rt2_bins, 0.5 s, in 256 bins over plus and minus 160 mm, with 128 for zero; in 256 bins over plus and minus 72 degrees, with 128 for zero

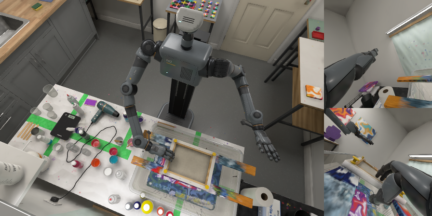R 562 131 231, -1 63 -77, 0 77 63, 55, tips 17 11 124, 27 82 125, 6 83 125, -16 82 121. L 363 611 356, 73 17 -67, -49 -55 -67, 28, tips 58 -103 74, 33 -143 97, 6 -153 101, -22 -144 97. Base. Camera 804 178 1365, -42 -18 -89, -41 91 1

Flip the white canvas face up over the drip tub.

0 127 147 124 128 128 128 110 128 128 128 128 128 128 128 128 128 128 128 128 128 128 128 128 128 128 179 128 128 128 128 128 128 128 128 128 128 128 128 128 128 128
